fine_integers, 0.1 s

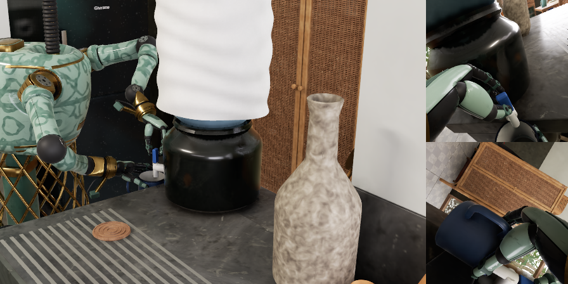R 366 -103 -2, 94 -6 -34, 7 100 3, 73, tips 13 -7 104, 18 79 106, 4 80 106. L 392 -125 97, 3 -45 -89, -94 30 -18, 23, tips 13 -21 105, 18 -57 106, 4 -57 105. Camera 784 -1769 735, -13 93 -34, 99 14 1
36632,-10319,-154,901,19125,-196,7330,1271,-671,10440,1760,7879,10550,376,7958,10611,39234,-12517,9698,16265,-23298,5788,2297,1287,-2123,10474,1812,-5692,10566,355,-5668,10525

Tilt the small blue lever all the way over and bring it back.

36626,-10328,-130,900,19120,-197,5774,1171,1733,10742,1682,5990,10526,425,6656,10543,39051,-11891,10880,16265,-23296,5794,2905,1324,-1845,10448,1729,-6040,10566,355,-6098,10525
